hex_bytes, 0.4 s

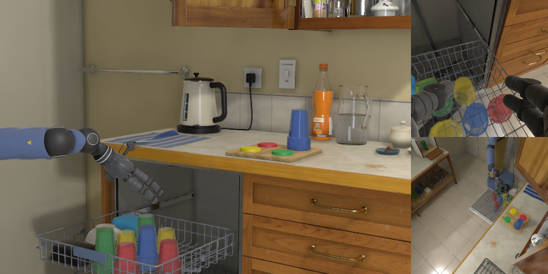R -175 451 1970, 66 66 36, 49 -1 -87, 72, tips 0 -48 177, 15 46 178, -15 47 178. Base. Camera 694, 0 14 99, 100 -1 0

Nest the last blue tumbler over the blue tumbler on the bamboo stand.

5877ED99A7FA70580C85C800800800800800800800800800800800800
